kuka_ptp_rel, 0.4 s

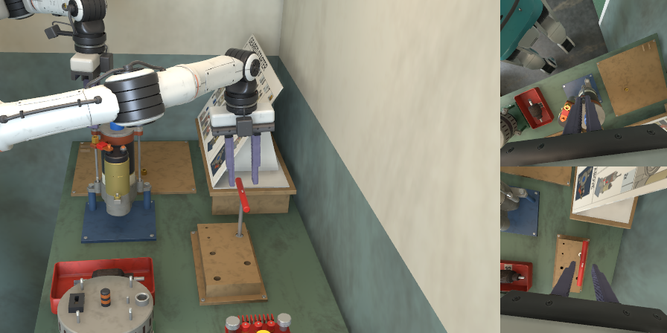R joints 104 25 -112 54 -74 82 -39, 630 -253 179, 7 -4 -100, 90 -42 8, 39. L joints 102 17 -84 98 -77 98 -137, 405 22 248, 0 0 -100, 62 78 0, 9. Torso joints 359. Base. Camera -68 -1226 846, 52 71 -47, 82 -56 7

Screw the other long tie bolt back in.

R: PTP_REL {A1 0.04, A2 0.07, A3 -0.01, A4 0.16, A5 -0.02, A6 -0.03, A7 0.08}
L: PTP_REL {A1 -0.30, A2 -0.04, A3 0.69, A4 -0.05, A5 -0.22, A6 0.65, A7 -7.99}
L: GRIP(0.0)
